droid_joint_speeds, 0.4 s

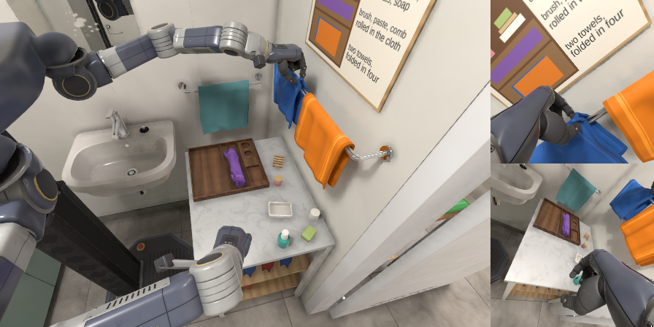R joints 79 90 -98 92 124 -64 -67, 432 -309 272, 0 0 -100, 34 94 0, 19, tips 15 23 125, 15 71 126, 6 44 74, -10 40 66, -21 39 59. L joints 21 98 -79 66 43 -59 55, 742 97 489, 47 1 -88, -88 0 -47, 0, tips 15 -37 124, 16 -57 125, 6 -45 64, -10 -42 57, -22 -41 52. Torso joints 699. Base. Camera 429 -530 850, 15 66 -74, 97 -23 -1

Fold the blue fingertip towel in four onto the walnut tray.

[0.00, 0.00, 0.00, 0.00, 0.00, 0.00, 0.00, 0.79, 0.000, 0.000, 0.000, 0.000, 0.000, 0.000, 0.000, 0.000, 0.000, 0.000, 0.000, 0.000, 0.000, 0.000, 0.000, 0.00, 0.02, 0.02, 0.01, 0.01, -0.03, -0.01, 1.00, 0.000, 0.000, 0.000, 0.000, 0.000, 0.000, 0.000, 0.000, 0.000, 0.000, 0.000, 0.000, 0.000, 0.000, 0.000, 0.000, 0.000, 0.000, 0.000]
